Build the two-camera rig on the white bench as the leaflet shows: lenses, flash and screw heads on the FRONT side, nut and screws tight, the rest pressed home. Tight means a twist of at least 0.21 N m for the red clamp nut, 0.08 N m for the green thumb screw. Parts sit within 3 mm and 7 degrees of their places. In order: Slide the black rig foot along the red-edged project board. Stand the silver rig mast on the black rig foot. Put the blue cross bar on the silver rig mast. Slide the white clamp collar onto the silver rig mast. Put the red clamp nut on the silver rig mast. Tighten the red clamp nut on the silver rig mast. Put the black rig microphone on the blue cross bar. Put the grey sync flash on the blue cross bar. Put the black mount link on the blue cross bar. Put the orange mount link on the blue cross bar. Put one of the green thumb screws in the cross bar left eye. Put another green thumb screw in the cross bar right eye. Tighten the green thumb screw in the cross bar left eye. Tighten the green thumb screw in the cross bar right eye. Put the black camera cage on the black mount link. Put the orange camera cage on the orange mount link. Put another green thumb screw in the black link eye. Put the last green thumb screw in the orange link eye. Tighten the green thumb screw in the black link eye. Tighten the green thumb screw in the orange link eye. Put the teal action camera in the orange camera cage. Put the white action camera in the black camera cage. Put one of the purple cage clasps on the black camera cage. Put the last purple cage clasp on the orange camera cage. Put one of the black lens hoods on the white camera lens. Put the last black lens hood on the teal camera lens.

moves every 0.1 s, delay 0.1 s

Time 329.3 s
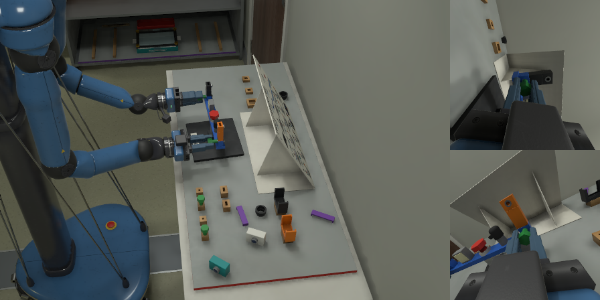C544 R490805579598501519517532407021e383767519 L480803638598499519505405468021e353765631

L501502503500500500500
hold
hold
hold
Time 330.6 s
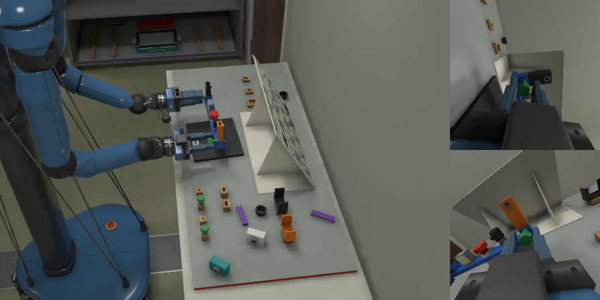C544 R490804579598500519517534408038e383767519 L479803638598499519506406468031e353765631

R475498487497508502536 L476503499492496496500
R474496471492517505500 L476501503481492491500
R480495458488523509500 L478501508473489488500
R491497453486525514500 L482501511471488486500
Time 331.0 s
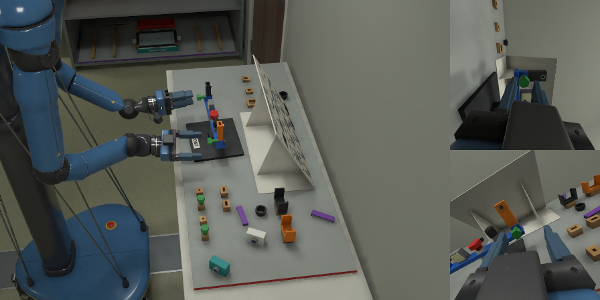C544 R480803570600507500498527404075e380767513 L469804638596495528499401487031e348764634

R504500453486524519500 L485501513471488485500
R514502456487522524500 L487500515471488484500
R523503461489518527500 L489498516471488483500
R532505466492514530500 L490497516472488482500
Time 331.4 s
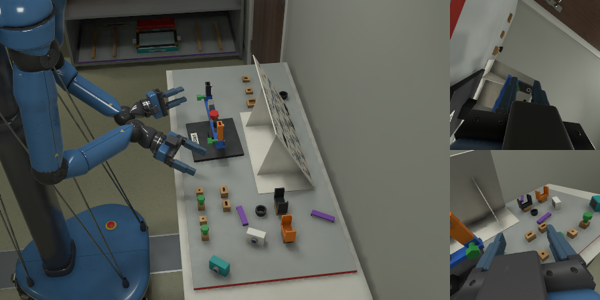C544 R482802550588533464462501407081e378767513 L462803644587491548474408529031e349764639

R540506471496509532500 L492497516473488482500
R547506476500503533500 L494496517473489481500
R552506481503498532500 L495496517473489481500
R555505485507493530500 L496495518473488480500
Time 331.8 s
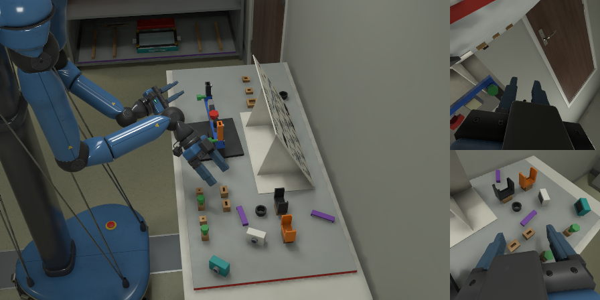C544 R500805537560567455460477412081e392768526 L458801650575492566444438555031e352764640

R556504488510488526500 L497495518474488479500
R556502490513484522500 L498494518475489479500
R555500491515480518500 L498494517475489479500
R553497492517477513500 L499494517475488478500
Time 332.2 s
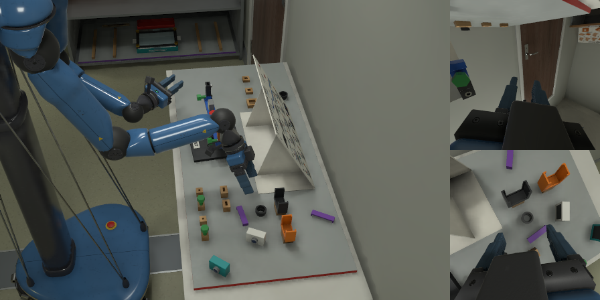C544 R524807532536591478487482403081e421761531 L456798658560500580421484560031e353765638

R545498492515480508500 L500494518476488478500
R532502491509488503500 L501494518477488478500
R518505494504495500500 L502493517477488477500
L502493517477488477500
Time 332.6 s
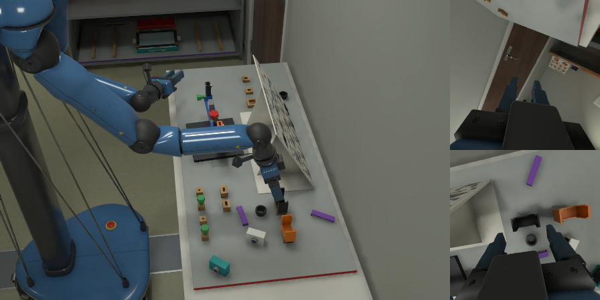C544 R541806528529596503512500401081e444748525 L456795665547512587415532541031e355765636

R501501501 L502493518477488477500
L503493517477488477500
L504493516478487476500
L505493516478487476500
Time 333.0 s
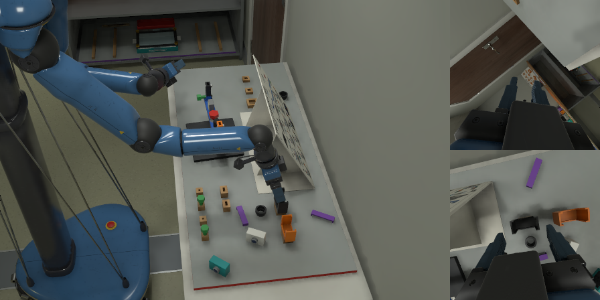C544 R541807527529595504513500401081e445747525 L457792672538528588430571508031e356766633

L506493516478487477500
L506493515478487477500
L505494514477487477500
L505494514477487477500
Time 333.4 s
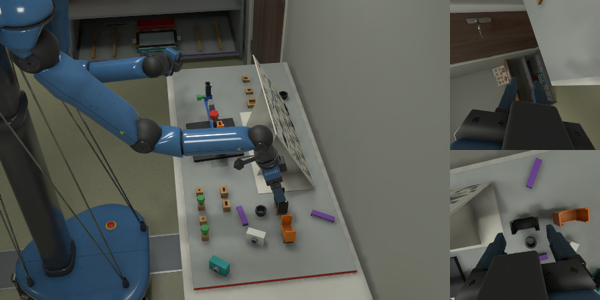C544 R542807527529596504513500401081e445747525 L459788678534545583462587469031e359766630

L506493513477487478500
L506493512477487478500
L506494512477486478500
L506495511477486478500
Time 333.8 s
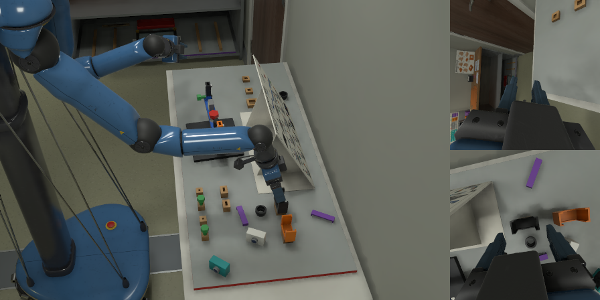C544 R542807527529595504513500401081e445747525 L461785684537560571501576435031e363767628

L505495510476487479500
L504495509476488479500
L503496507475488479500
L502498505474488480500
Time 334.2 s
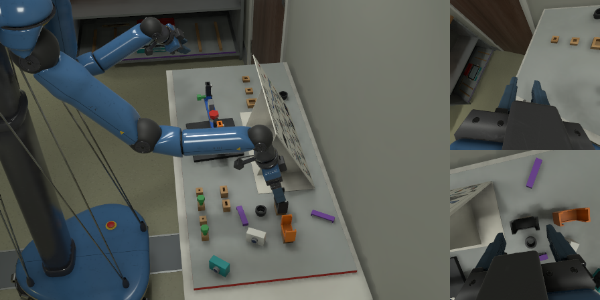C544 R542807527529595504513500401081e445747525 L463782687546570555536541417031e366767627

L502499504477490483500
L501500502482492487500
L501501500488495491500
L501502500494498496500
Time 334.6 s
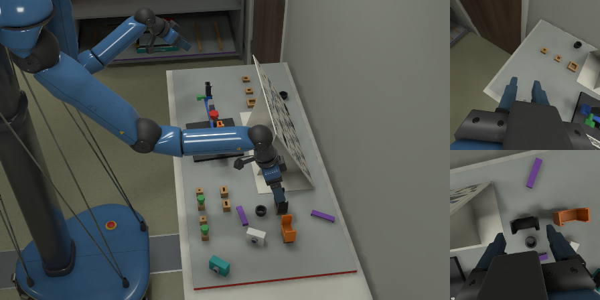C544 R542807527529595504513500401081e445747525 L463781688556573539554503416031e368767626

hold
hold
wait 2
R505510502500499500500
R508519502
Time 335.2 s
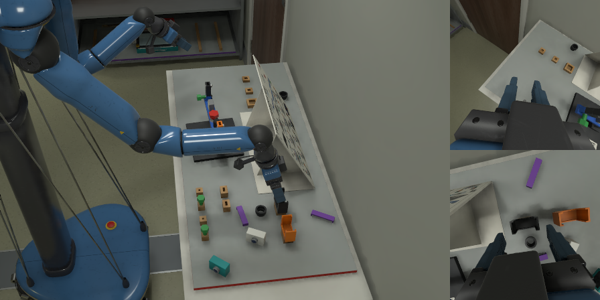C544 R542807527529595504513500401081e445747525 L463781688558573537555500416031e367767626

R508522502
R507521502
R507518502
R506514502
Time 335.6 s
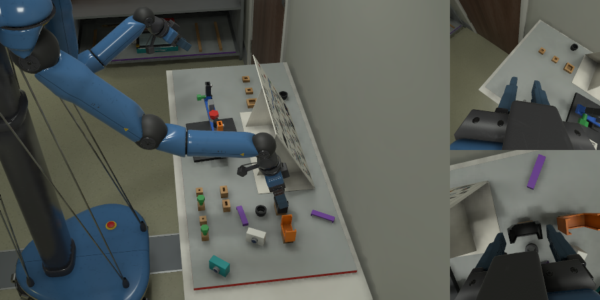C544 R544815528529596504514500401081e450743525 L463781688557573538555500416031e367767626

R503508502
hold
hold
R500502501500500500472
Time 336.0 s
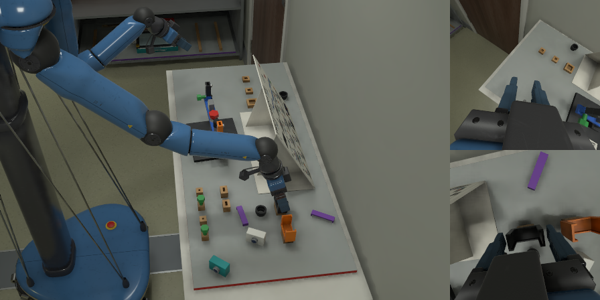C544 R546819528529595504514500401081e452740525 L463781688557573538555500416031e367767626

hold
R501501501
hold
hold
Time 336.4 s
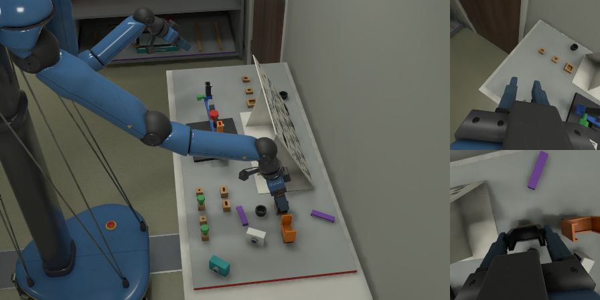C544 R546819528530595504514500401065e452741525 L463781688557573538555500416031e367767626

hold
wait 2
R501491501
R501481501
R498477502
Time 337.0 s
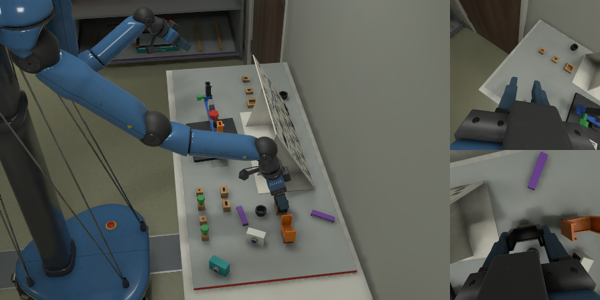C544 R546817528530595504514500401064e451741525 L463781688557573538555500416031e367767626

R493477505
R482476511500499501500
R471473517
R464472524
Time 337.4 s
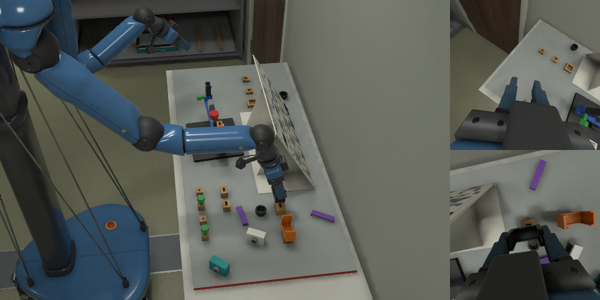C544 R542806530529595504514500401064e445747526 L463781688557573538555500416031e367767626

R461470531
R463469536500499500500
R466470540
R469471544500499501500
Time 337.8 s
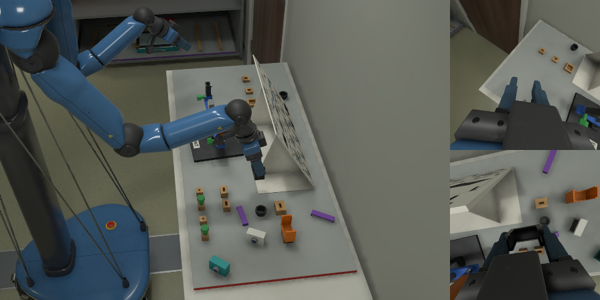C544 R525792543530595505515500401064e431756530 L463781688557573538555500416031e367767626

R473471547
R477472550
R480472552500499501500
R483474555
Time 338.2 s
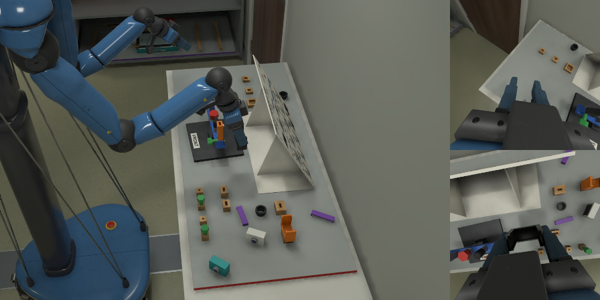C544 R512779562530595505516500401064e427758537 L463781688557573538555500416031e367767626

R486476557500499501500
R488479557
R490481558500499500500
R490484560
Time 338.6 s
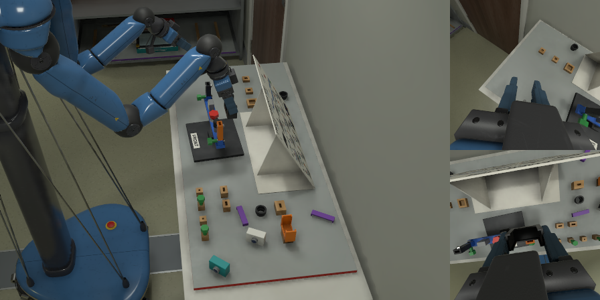C544 R505768586529596505517500402064e430753549 L463781688557573538555500416031e367767626

R489488561500499500500
R487493561
R485498560501499500500
R481506558
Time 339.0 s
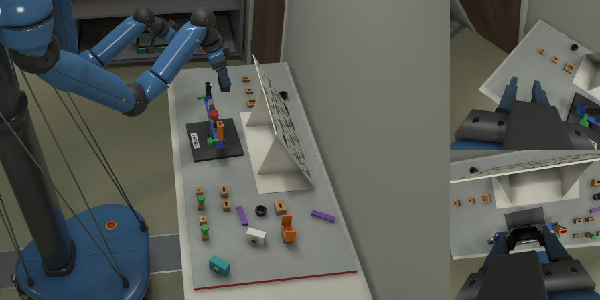C544 R499762612529596505518499402064e432745564 L463781688557573538555500416031e367767626

R476514555501498500500
R475521543
R478525530
R486525516
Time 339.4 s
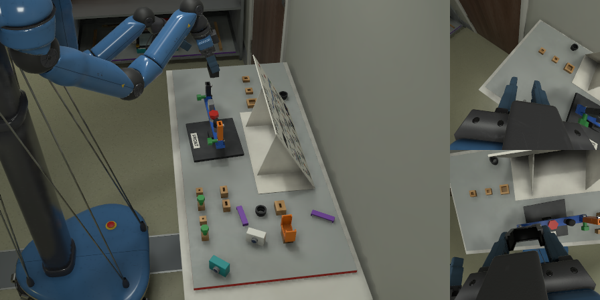C544 R489767635529596506520500402064e427741575 L463781688557573538555500416031e367767626

R495520506 L501501501
R500512502
R502506501
hold
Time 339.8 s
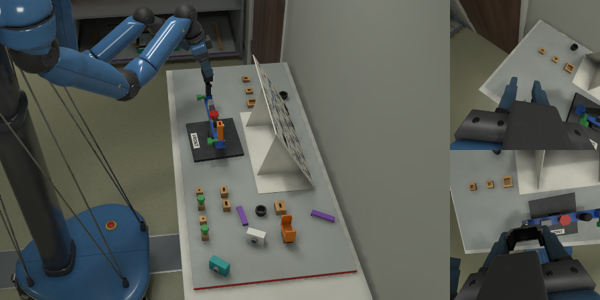C544 R485775639529596506520500402064e424742575 L463781688557573538555500416031e367767626

hold
hold
hold
R501506502
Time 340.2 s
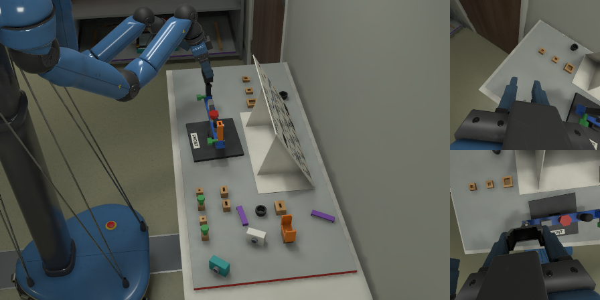C544 R485775639529596506520501402064e424742575 L463781688558573538555500416031e367767626

R502511503500501500500
R502513503
R502514502
R501515501
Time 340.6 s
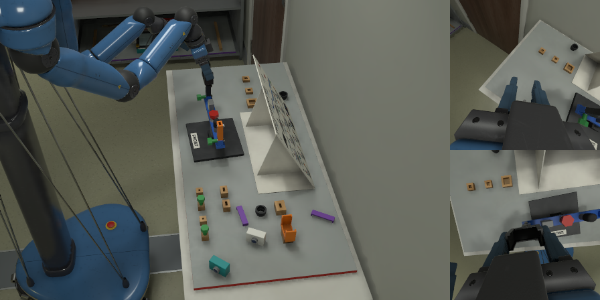C544 R486779640529596506519501402064e424743574 L463781688557573538555500416031e367767626

R501514501
hold
R501504501
R501503501
